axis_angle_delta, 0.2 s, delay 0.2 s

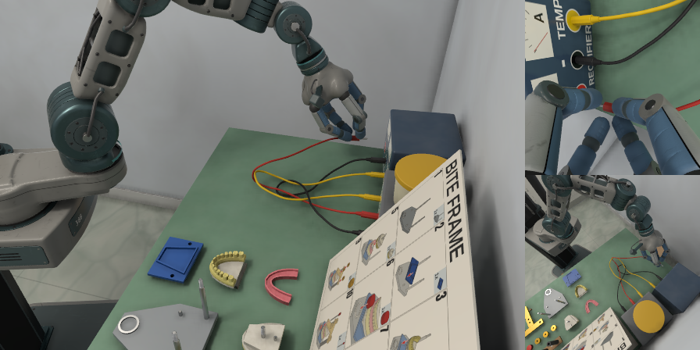R 738 131 77, 49 -12 -86, -43 83 -36, 22, tips 0 -29 158, 13 0 159, 0 13 159, -18 0 157. Base. Camera 533 -683 607, 1 78 -62, 100 -3 -2

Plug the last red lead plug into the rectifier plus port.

position: 0.4 -0.1 -0.9; rotation: -0.18 -0.87 0.46 0.7; gripper: 0.7; index: -1.1 0.0 -0.5; middle: 0.0 -1.1 -0.5; ring: 0.0 0.0 0.0
base: 0.0 0.0 0.0
